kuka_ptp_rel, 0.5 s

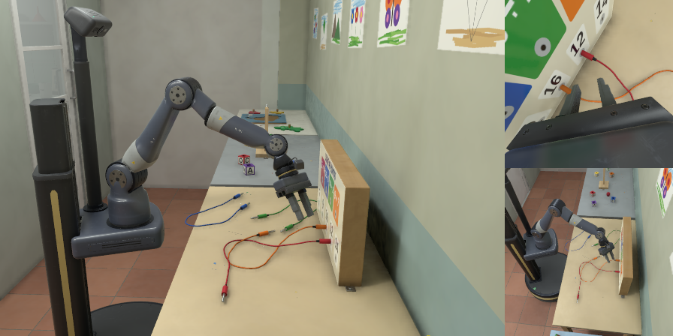R joints 33 43 69 -27 42 47, 553 -402 104, 23 -51 -83, -90 -43 1, 34. Torso joints 378. Base. Camera 22 -1516 612, 30 91 -29, 95 -31 1

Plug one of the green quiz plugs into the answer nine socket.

PTP_REL {A1 -8.65, A2 2.10, A3 -2.68, A4 -7.24, A5 15.54, A6 29.41}
